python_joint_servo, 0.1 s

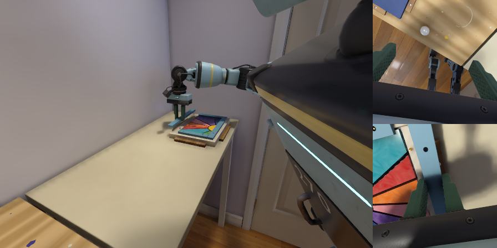R joints 112 90 -76 99 -89 94 -62, 411 -566 62, 1 0 -100, 94 -33 1, 23. L joints 152 36 -95 86 -65 105 -128, 523 207 272, 0 0 -100, 0 -100 0, 110. Torso joints 350. Base. Camera 306 192 336, 9 -92 -37, -100 -9 -1
right.servo_j([1.952, 1.577, -1.327, 1.736, -1.560, 1.641, -1.079])
right.gripper.move(0.023)
left.servo_j([2.656, 0.625, -1.655, 1.496, -1.142, 1.833, -2.230])
left.gripper.move(0.110)
torso.move(0.350)
base.move(0.000, 0.000, 0.000)

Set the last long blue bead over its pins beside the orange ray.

right.servo_j([1.939, 1.585, -1.335, 1.744, -1.560, 1.622, -1.078])
right.gripper.move(0.013)
left.servo_j([2.657, 0.626, -1.655, 1.497, -1.142, 1.833, -2.230])
